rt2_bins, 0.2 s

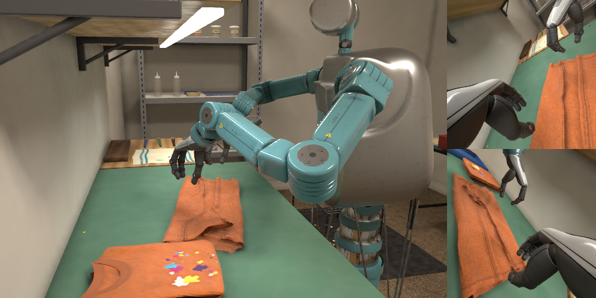R 480 -28 82, 9 8 -99, 74 66 12, 36, tips 15 21 124, 21 72 125, 4 72 125. L 521 214 102, 10 -6 -99, -82 56 -11, 36, tips 15 -21 124, 21 -73 125, 4 -73 125. Base. Camera 300 1142 414, 13 -96 -24, -99 -13 0

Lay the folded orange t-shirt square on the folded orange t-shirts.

0 120 126 129 126 130 141 159 128 128 128 128 128 128 128 128 128 136 105 128 130 130 114 159 128 128 128 128 128 128 128 128 128 128 128 128
